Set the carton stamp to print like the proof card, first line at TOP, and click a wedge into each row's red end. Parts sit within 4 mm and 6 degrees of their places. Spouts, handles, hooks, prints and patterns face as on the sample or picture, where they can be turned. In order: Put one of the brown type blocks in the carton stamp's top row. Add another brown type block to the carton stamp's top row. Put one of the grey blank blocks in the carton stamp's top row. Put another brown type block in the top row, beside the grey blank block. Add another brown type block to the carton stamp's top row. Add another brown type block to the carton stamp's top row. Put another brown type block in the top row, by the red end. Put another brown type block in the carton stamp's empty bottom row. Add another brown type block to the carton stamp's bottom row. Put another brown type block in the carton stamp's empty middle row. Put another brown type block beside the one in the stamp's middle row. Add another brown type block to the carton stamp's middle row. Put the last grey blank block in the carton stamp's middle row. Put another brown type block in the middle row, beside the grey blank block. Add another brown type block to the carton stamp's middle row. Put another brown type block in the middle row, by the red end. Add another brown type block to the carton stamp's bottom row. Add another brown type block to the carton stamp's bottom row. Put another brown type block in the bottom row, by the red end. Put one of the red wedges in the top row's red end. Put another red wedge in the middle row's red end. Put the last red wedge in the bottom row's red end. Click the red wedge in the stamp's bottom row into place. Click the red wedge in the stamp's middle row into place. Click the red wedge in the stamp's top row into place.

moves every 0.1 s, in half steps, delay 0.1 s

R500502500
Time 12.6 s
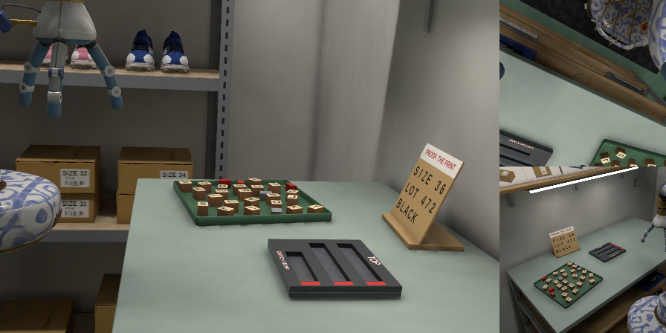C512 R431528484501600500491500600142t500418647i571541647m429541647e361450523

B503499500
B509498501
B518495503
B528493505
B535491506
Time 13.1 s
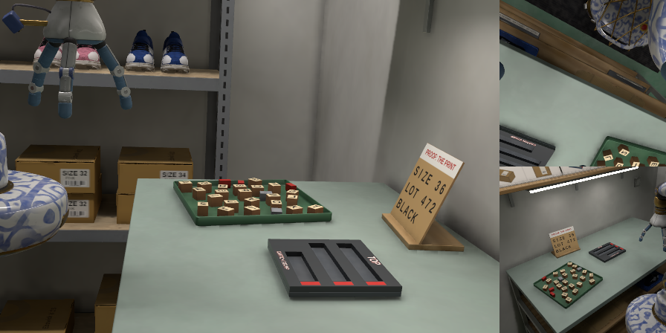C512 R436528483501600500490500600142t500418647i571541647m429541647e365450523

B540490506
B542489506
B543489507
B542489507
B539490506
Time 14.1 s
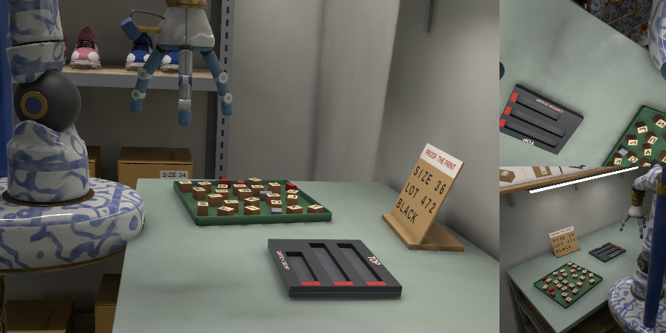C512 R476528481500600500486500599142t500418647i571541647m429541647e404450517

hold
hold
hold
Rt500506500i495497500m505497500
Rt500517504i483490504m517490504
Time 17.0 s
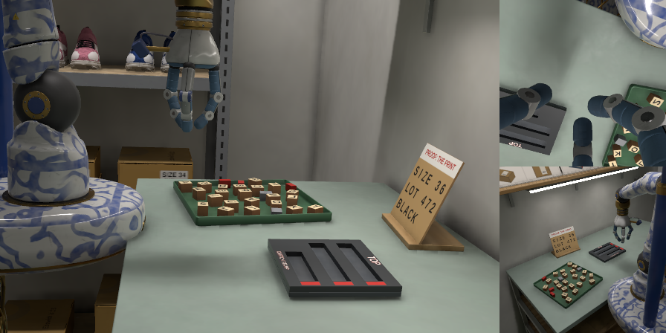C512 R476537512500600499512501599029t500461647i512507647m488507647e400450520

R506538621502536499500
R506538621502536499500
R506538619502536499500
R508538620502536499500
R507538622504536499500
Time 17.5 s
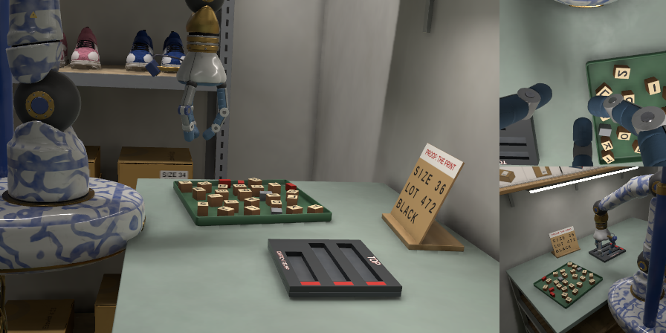C512 R478546541500600498541501591029t500461647i512507647m488507647e407449521

R506538621504536501500
R506538619502536501500
R507538622502534499500
R507538624502534499500
R506538619502532499500
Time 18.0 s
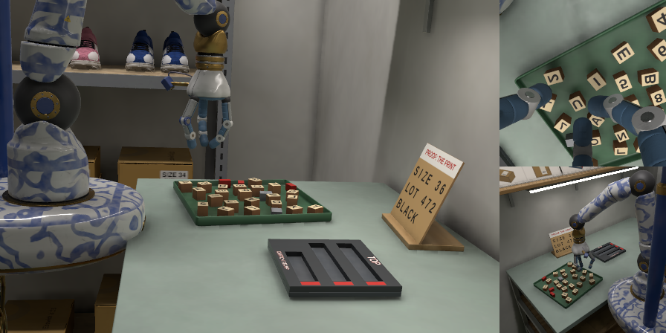C512 R479556574500600498569501572029t500461647i512507647m488507647e428451528

R506540611502526499500
R505542599504520499500
R504538571504512499500
R503532542502506499500
R504520518
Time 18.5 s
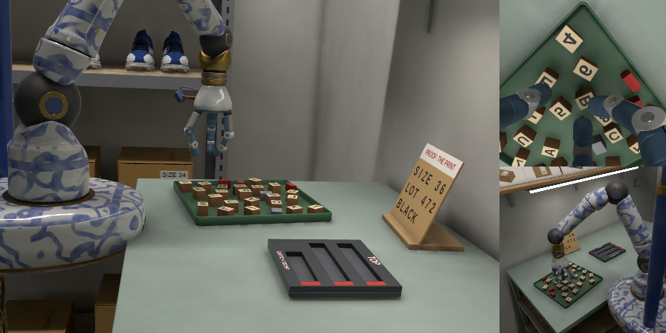C512 R480566601500600499583501556029t500461647i512507647m488507647e445460543

hold
hold
hold
R501524502
R501546504
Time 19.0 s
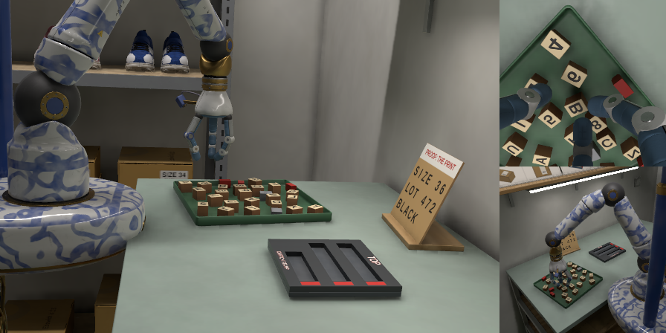C512 R480569603500600500583500555029t500461647i512507647m488507647e448462545

R503552505
R501544504500502500500
R499528502
hold
hold
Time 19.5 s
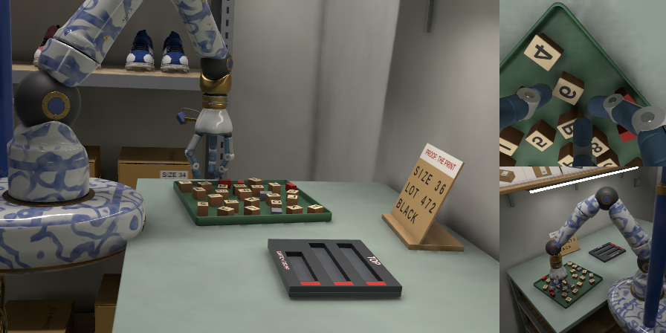C512 R481579604500600500584500554029t500461647i512507647m488507647e451465549

hold
Rt500496500i495497500m505497500
hold
hold
hold
hold
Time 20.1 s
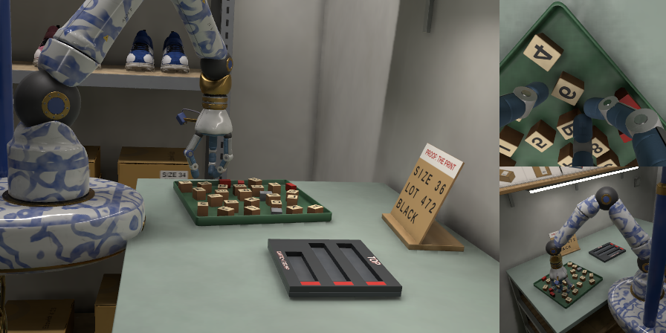C512 R481579604500600500584500554025t500457647i508505647m492505647e451465549

hold
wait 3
R500516500
R499528502
R499532502500498500500
R500528500
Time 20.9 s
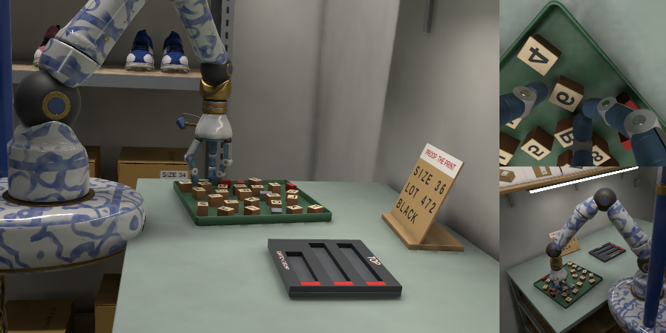C512 R481583604500600500584500555024t500457647i508504647m492504647e453467551

R500516500
hold
hold
Rt500507500
hold
hold
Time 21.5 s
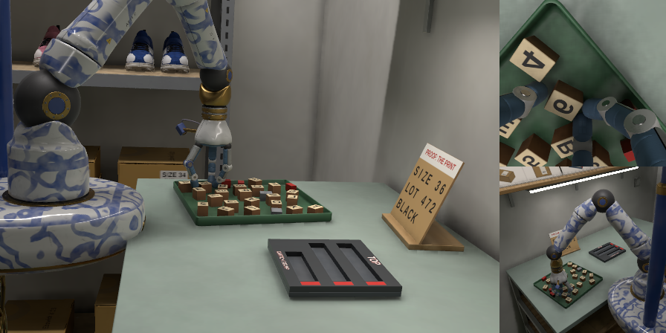C512 R481585605500600500583500555024t500458647i508504647m492504647e454468552

Rt500504500
Rt500505499i499499499m501499499
Rt500507499i498499499m502499499
Rt500508498i497498498m503498498
Rt500508498i497497498m503497498
Ri497496498m503496498
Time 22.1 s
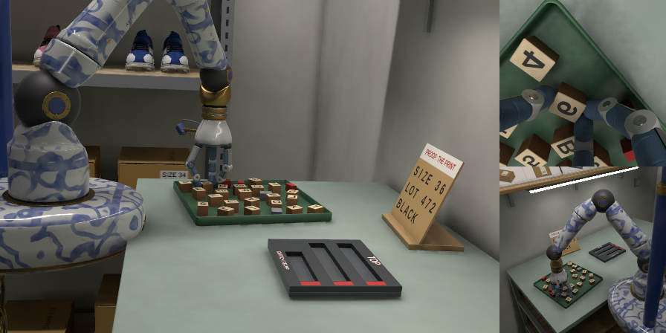C512 R481585605500600500584500555019t500465647i507505647m493505647e454468552

Ri497494497m503494497
hold
hold
R500482500
R501462496
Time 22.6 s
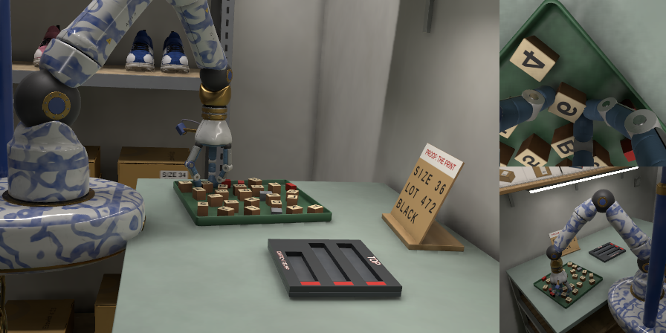C512 R481585605500600500584500555019t500465646i507505646m493505646e454468552

R511446480502502501500
R527442461500504500500
R547456432501506498500
R563476409501510496500
R570492396501514496500
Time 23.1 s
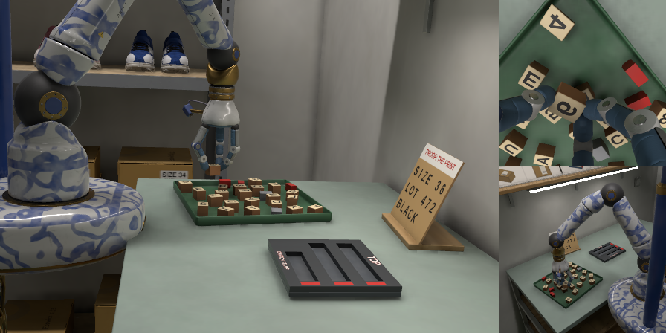C512 R487572596501600501585499553019t500465646i507504646m493504646e449461542

R571502394502516494500
R571504394502516494500
R571504394502516494500
R572504397502516494500
R570504396502516494500e517504459
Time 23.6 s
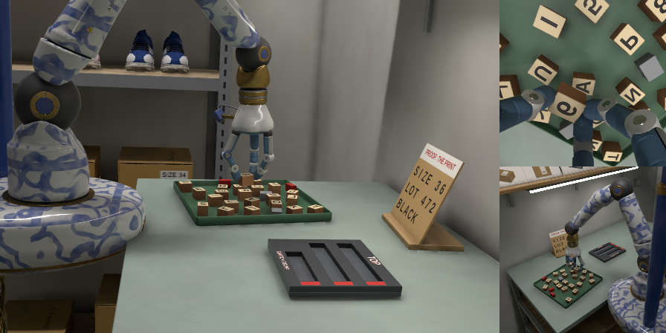C512 R506571567506600503591494540019t500465646i507504646m493504646e450459530

R571504394500516494500e519508458
R571504393500516492500
R571504394500516492500
R570504398500516494500
R570504396500516494500
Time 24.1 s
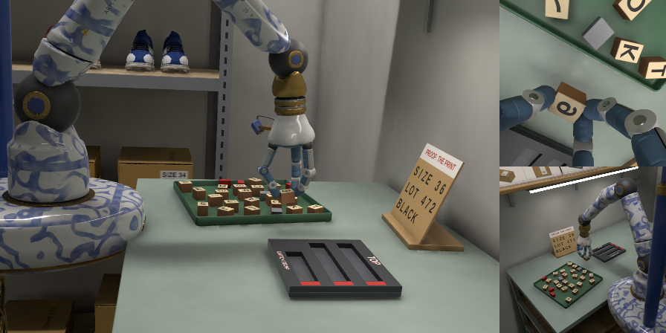C512 R526572538512599503596488526019t500465646i507504646m493504646e456462519

R570506396500516494500
R567510402500514494500
R560514412500510494500
R541520438
R524522463499502498500
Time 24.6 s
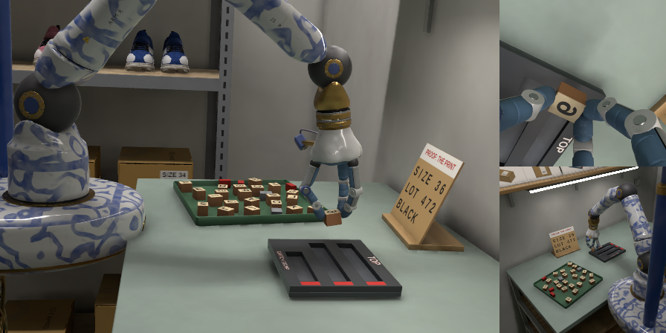C512 R545573512516599501598484513019t500465646i507504646m493504646e465470509

R512516485
hold
hold
hold
hold
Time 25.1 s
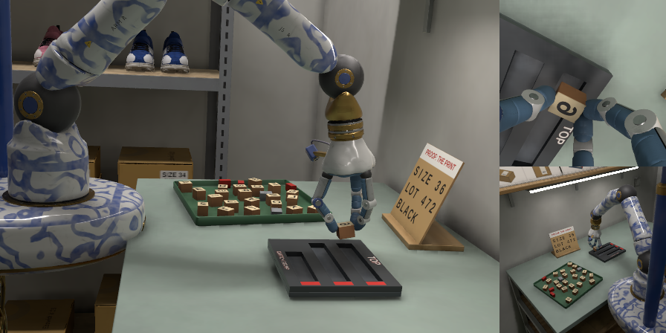C512 R548576507517598501598483512019t500465646i507504646m493504646e468473507

R502500499501500502500
R504502499503500505500
R504514499
R502526501
R502526501
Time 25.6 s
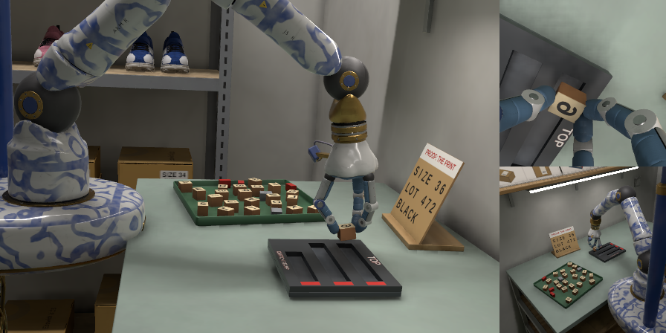C512 R549579507515599502598485512019t500465646i507504646m493504646e470475506

R500518500
R496510499
hold
R500506500501500504500
R502510501499500510500
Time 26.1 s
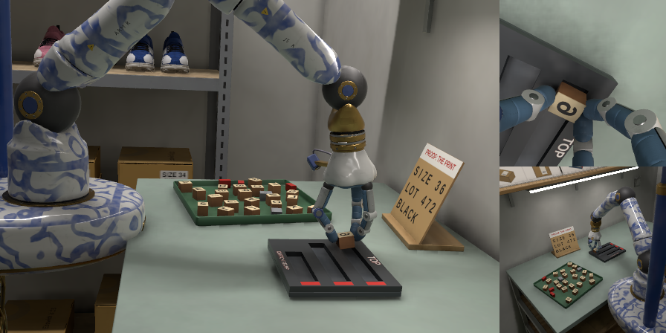C512 R549581506515599502598485512019t500465646i507504646m493504646e471475506

R505512503497500518500
R507510506496500522500
R507510506497500518500
R505508503
R501504502499500502500
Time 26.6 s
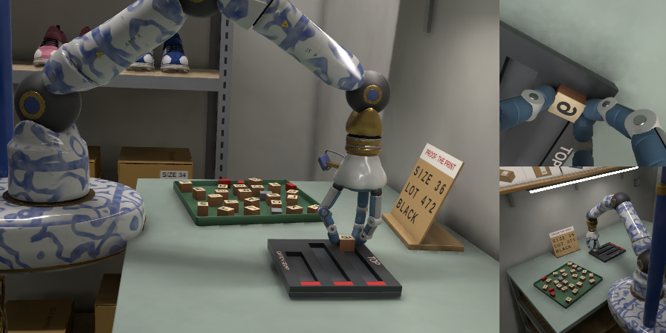C512 R550583507500600500599500512019t500465646i507504646m493504646e478483507

hold
hold
Rt500491500i500500501m500500501
Rt500485500
Rt500479499
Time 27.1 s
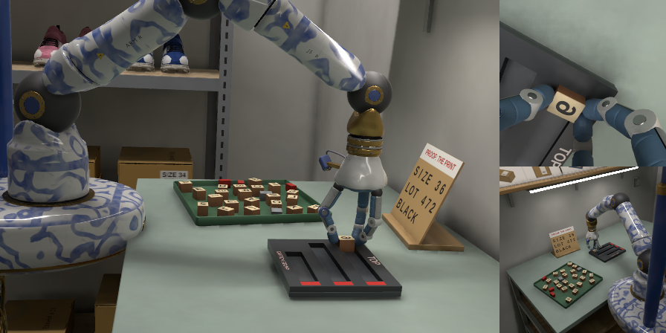C512 R550583508499600500599501512021t500461647i507504647m493504647e478483508

Rt500490499
Rt500503500i499500499m501500499
Rt500510500
hold
hold
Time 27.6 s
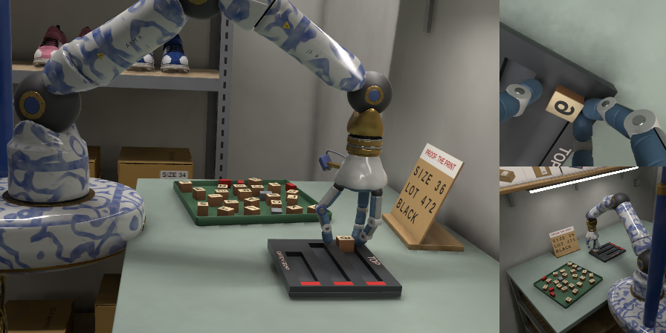C512 R550583508500600500599500512026t500454646i507504647m493504647e478483508

Rt500502501
hold
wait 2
R502502501
R504498501
R502482507500502500500
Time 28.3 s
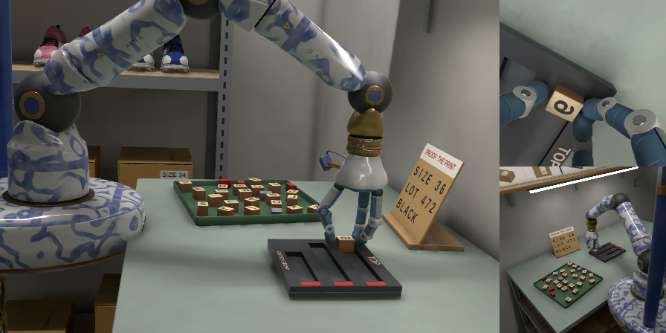C512 R550583508500600500599500512024t500457647i507504647m493504647e479484508

R497466518500506500500
R481460551500514500500
R466466584500520500500
R458478607500526500500
R455494616499530502500
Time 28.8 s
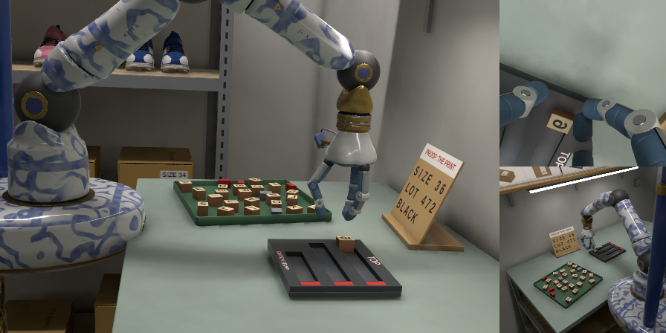C512 R545574521500600500600500500024t500457647i507504647m493504647e474477514

R454502620499534502500
R455504618500534500500
R454502620502532501500
R454502620502532501500
R456502621500534500500e482494553
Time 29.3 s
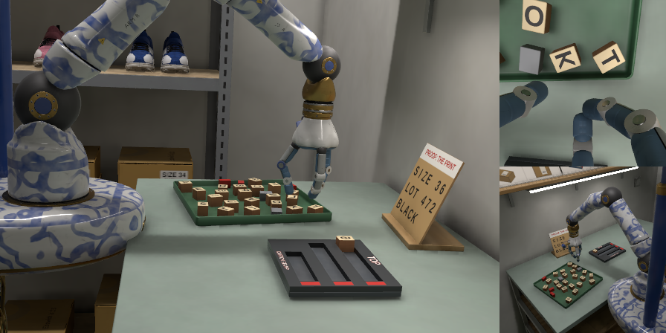C512 R532574557500600500594500467024t500457647i507504647m493504647e466471533

R454504620500534500500
R454504620500532500500
R454504620500532500500
R455504618500532500500
R455504616502532501500
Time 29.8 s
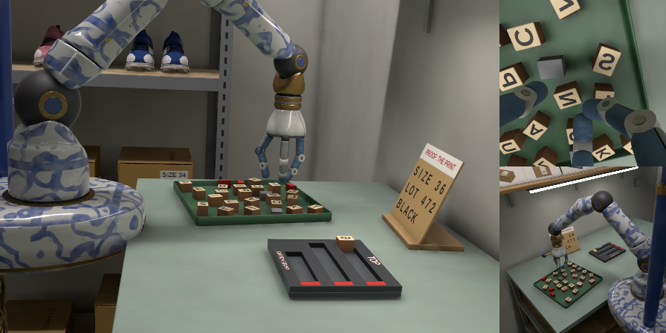C512 R520575587500600500581500442024t500457647i507504647m493504647e463472546

R459508611502528501500
R464514598501520498500
R473520572501512498500
R482522545
R493516519
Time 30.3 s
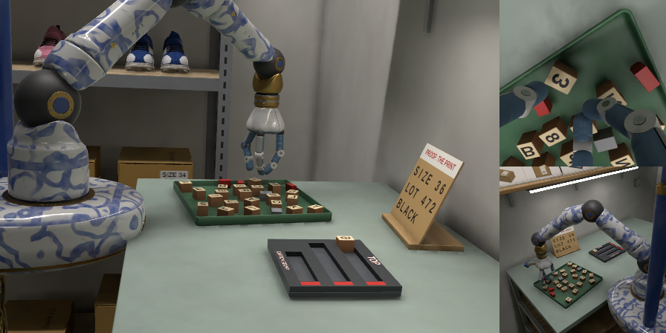C512 R510578612500600500569499427024t500457647i507504647m493504647e459478562

hold
R500502500
hold
hold
R500510500
R500520500500502500500
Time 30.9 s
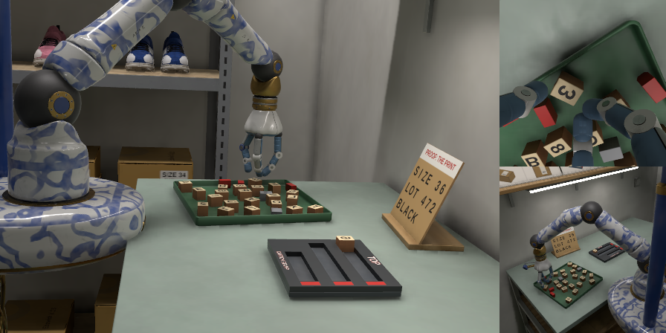C512 R510579614500600500569500427024t500457647i507504647m493504647e459479563

R500524500
R500520500
R501512498
R503506497
R505502495
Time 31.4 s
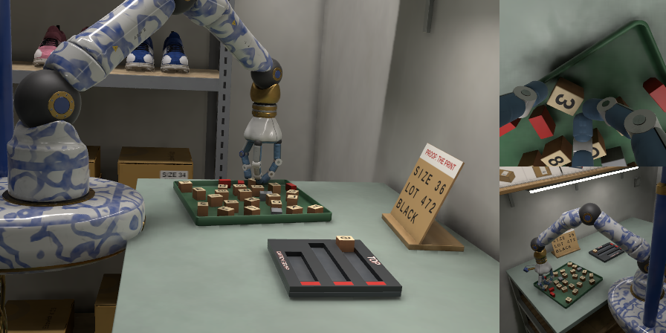C512 R510583614500600500568500427024t500457647i507504647m493504647e460481564

R508500492
R509500490
R509502490
R503504495
R500508500
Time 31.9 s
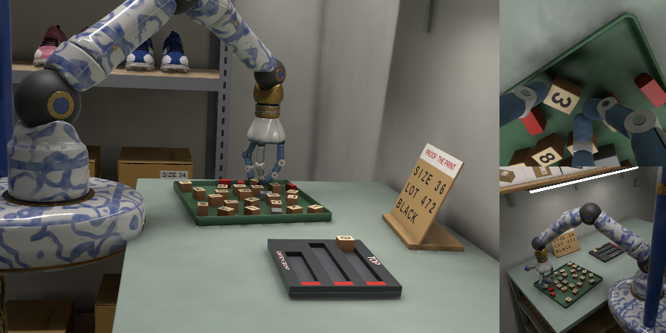C512 R512583612500600500568500427024t500457647i507504647m493504647e461481563

R498510501t500500499
R499510502
hold
R500504500
hold
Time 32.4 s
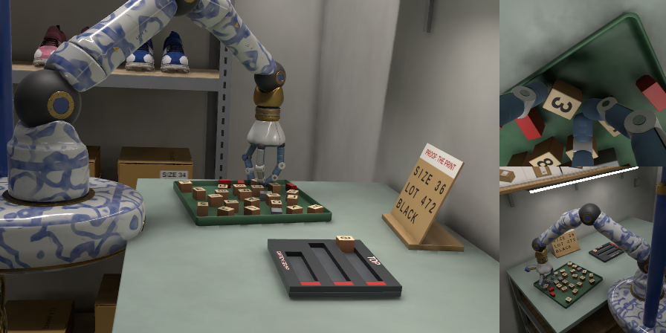C512 R512585612500600500568500427024t500457646i507504647m493504647e461481564

hold
Rt500508501
hold
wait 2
Rt500504499
Rt500506498i499498500m501498500
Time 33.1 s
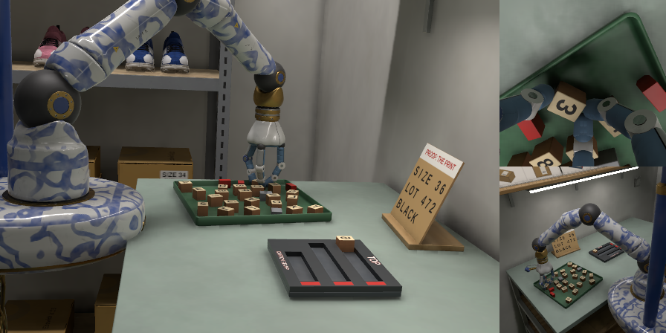C512 R512585612500600500568500427020t500463647i507505647m493505647e461481564

Rt500507497
Rt500507497i499496499m502496499
Rt500506497i498495498m502495498
Ri498494497m502494497
hold
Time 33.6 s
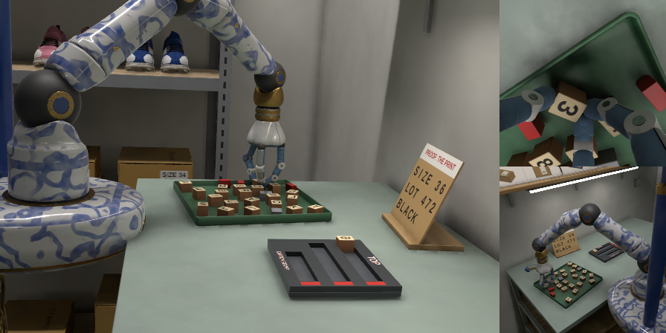C512 R512585612500600500568500427019t500465645i507505647m493505647e461481564

hold
R500482500
R501460496500502500500
R506444479500508500500
R512442455499516502500
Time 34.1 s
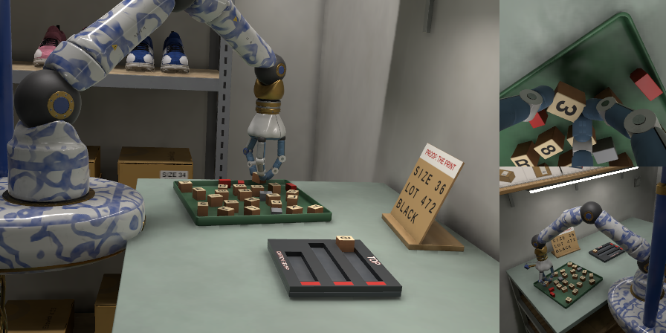C512 R512579611500600500567500426019t500464645i507504646m493504646e460479563

R521456421501534502500
R528476392501550502500
R531492380501564502500
R532500378503574503500
R531504380504576501500
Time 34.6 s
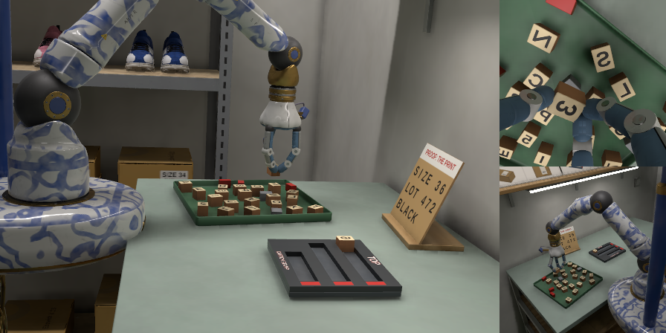C512 R519571586499600503529503404019t500464645i507504646m493504646e458470551

R532504378502576501500
R532504378502576501500
R532504378502576501500e507492458
R532504378502576501500
R532504378502576499500
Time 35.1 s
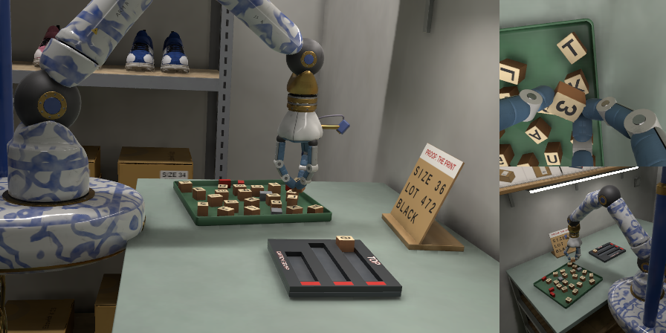C512 R528571553502600506458506409019t500464645i507504646m493504646e459466540

R529504380501576498500
R529504380501576498500
R532504378501576496500
R531506380501572496500
R529510388499560496500
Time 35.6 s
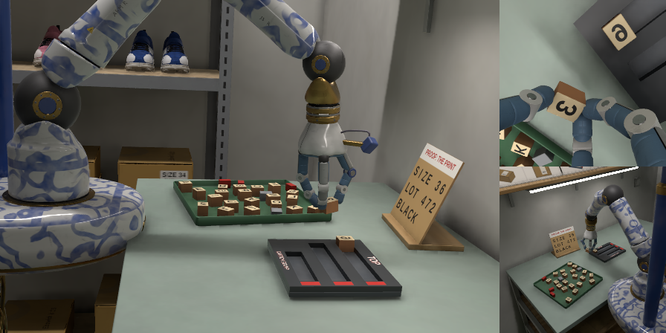C512 R537572519508600506409509461019t500464645i507504646m493504646e463468532

R525518403499544498500
R518524432501526498500
R511526459501512498500
R505518483
R501508496498500499500
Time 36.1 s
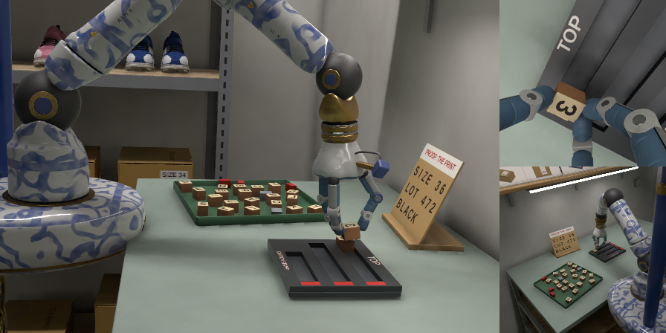C512 R542577500510599504401511490019t500464645i507504646m493504646e471474525

hold
hold
R499516502498498499500
R498528501497498497500
R498526501
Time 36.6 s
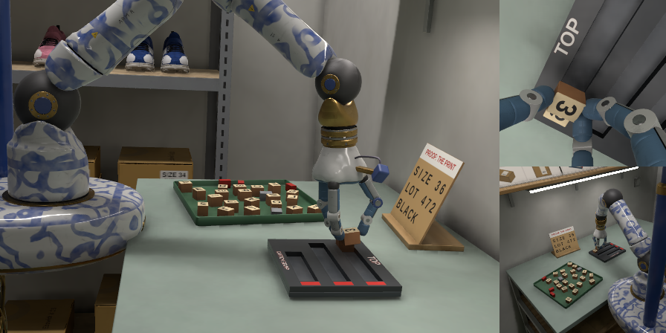C512 R542579500511599502401511489019t500464645i507504646m493504646e472475525

R498518501
R498510499
R496506499
R498504499499500504500
R502506501499500510500
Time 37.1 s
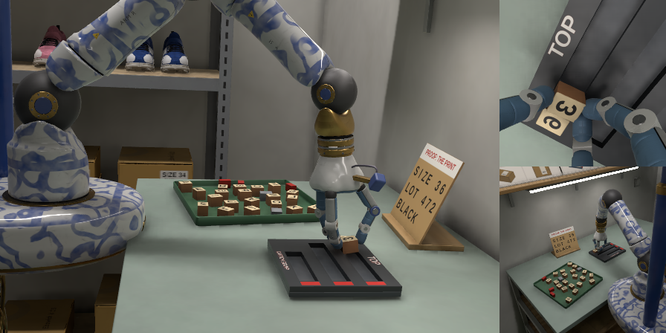C512 R542582500512599501401512488019t500464645i507503646m493504646e472475526

R505506503499500518500
R505504505498500522500
R503504505497500518500
R499502504
R498502501499500502500
